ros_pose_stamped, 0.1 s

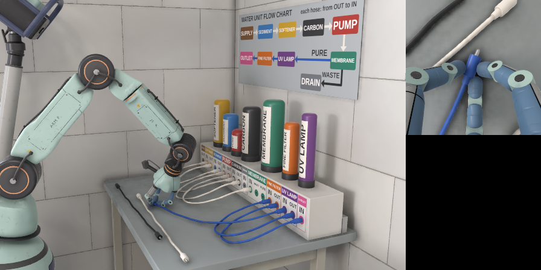R 387 38 13, -23 48 -85, 94 35 -6, 12, tips 0 -19 146, 12 7 147, -6 6 142. Base. Camera 4 -1270 523, 39 90 -20, 92 -39 0
pose: {position: {x: 0.3870, y: 0.0383, z: 0.0132}, orientation: {x: -0.554, y: -0.785, z: -0.135, w: 0.243}}
gripper: {position: 0.0117}
thumb: {thumb_x: 0.0000, thumb_y: -0.0192, thumb_z: 0.1461}
index: {index_x: 0.0116, index_y: 0.0066, index_z: 0.1475}
middle: {middle_x: -0.0063, middle_y: 0.0065, middle_z: 0.1422}
base: {forward: 0.0000, left: 0.0000, turn_left: 0.000}

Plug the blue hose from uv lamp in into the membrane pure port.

pose: {position: {x: 0.3858, y: 0.0396, z: 0.0074}, orientation: {x: -0.554, y: -0.785, z: -0.135, w: 0.244}}
gripper: {position: 0.0064}
thumb: {thumb_x: 0.0000, thumb_y: -0.0132, thumb_z: 0.1441}
index: {index_x: 0.0016, index_y: 0.0016, index_z: 0.1425}
middle: {middle_x: -0.0073, middle_y: 0.0045, middle_z: 0.1432}
base: {forward: 0.0001, left: 0.0000, turn_left: 0.000}
